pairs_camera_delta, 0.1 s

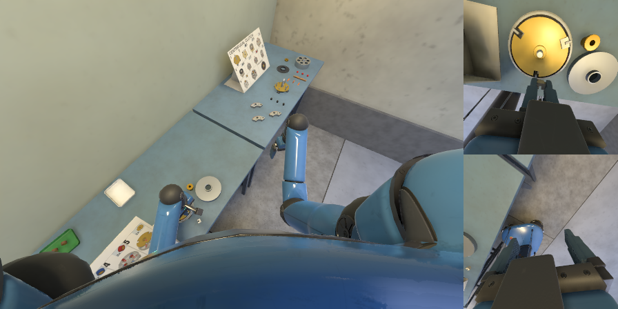R 246 -3 832, 0 50 86, 99 -14 8, 94. L -201 251 768, 1 51 86, 56 -71 42, 17. Base. Camera 895, 0 -51 -86

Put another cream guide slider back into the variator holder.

R: position x=+0 y=+0 z=+0 | L: position x=-12 y=+10 z=+6 rotation rx=+0.0 ry=-0.3 rz=+0.2 grip=-9 | base forward=+0 left=+0 turn_left=+0.0
